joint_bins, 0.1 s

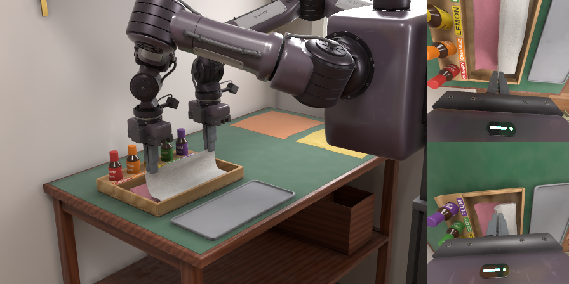R joints 109 -2 -120 73 -65 26 -103, 527 29 92, 0 0 -100, -100 2 0, 2. L joints 114 37 -128 91 -67 19 52, 531 234 92, 0 0 -100, -100 1 0, 2. Torso joints 683. Base. Camera -445 1079 598, 64 -70 -33, -74 -67 -3

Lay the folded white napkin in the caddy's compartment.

125 125 125 122 130 129 125 0 122 127 132 121 126 126 124 0 128 128 128 128
